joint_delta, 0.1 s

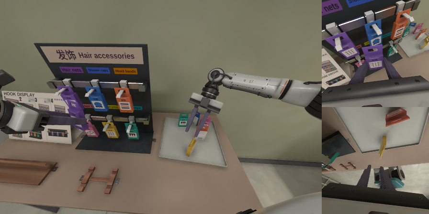R joints 93 61 -98 88 -53 90 -105, 408 -260 191, -33 49 -81, -78 -62 -7, 33. L joints 80 66 -68 116 -95 60 10, 533 190 290, 52 -45 -72, -65 -76 1, 57. Torso joints 358. Base. Head -18 38. Camera 152 -27 580, 75 -24 -62, -31 -95 0

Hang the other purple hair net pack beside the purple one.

R462498491440515511476500 L490536507510403476622496 B500500500
